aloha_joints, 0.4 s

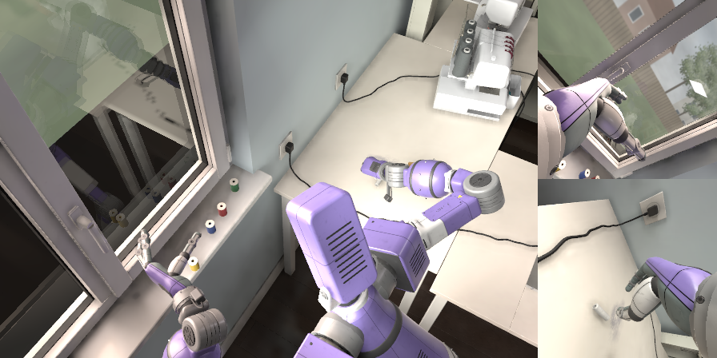R joints 96 129 -94 125 31 -28 29, 283 -595 97, 1 -56 -83, 100 1 0, 22, tips 15 21 124, 15 72 125, 6 43 74, -10 40 66. L joints 117 43 -7 119 65 -90 120, 470 178 622, 47 -88 2, -88 -47 4, 96, tips 15 12 123, 21 -106 124, 4 -106 125, -13 -107 122. Torso joints 321. Camera -36 487 1557, 35 -47 -81, -84 -54 -4
[2.040, 0.754, -0.129, 2.081, 1.127, -1.565, 2.091, 1.00, 0.015, 0.012, 0.123, 0.021, -0.106, 0.124, 0.004, -0.106, 0.125, -0.013, -0.107, 0.122, 1.679, 2.243, -1.638, 2.188, 0.543, -0.490, 0.514, 0.23, 0.015, 0.021, 0.124, 0.015, 0.072, 0.125, 0.006, 0.043, 0.074, -0.010, 0.040, 0.066, 0.321]

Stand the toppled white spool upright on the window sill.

[2.040, 0.754, -0.129, 2.081, 1.126, -1.565, 2.091, 1.00, 0.015, 0.012, 0.123, 0.021, -0.106, 0.124, 0.004, -0.106, 0.125, -0.013, -0.107, 0.122, 1.726, 2.243, -1.728, 2.157, 0.472, -0.455, 0.535, 0.23, 0.015, 0.021, 0.124, 0.015, 0.072, 0.125, 0.006, 0.043, 0.074, -0.010, 0.040, 0.066, 0.321]
